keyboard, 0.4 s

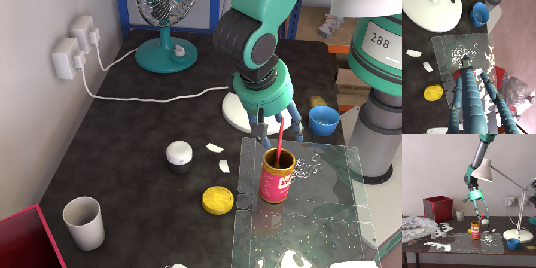R 175 602 650, 35 91 24, 79 -42 44, 64. Camera 756, 0 68 73, 100 0 0

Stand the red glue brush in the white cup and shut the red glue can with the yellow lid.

> f1 x37
